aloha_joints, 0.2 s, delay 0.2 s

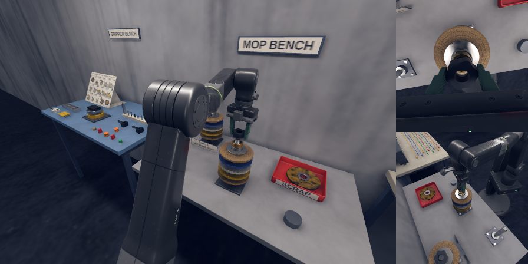R joints 61 38 46 0 96 -166, 292 -546 280, 0 1 -100, -97 -26 0, 54. Torso joints 346. Camera -96 -55 633, 71 -51 -50, -58 -81 0
[1.059, 0.663, 0.801, 0.005, 1.680, -2.891, 0.49, 0.346]

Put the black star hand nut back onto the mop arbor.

[1.058, 0.662, 0.824, 0.005, 1.657, -2.888, 0.40, 0.346]
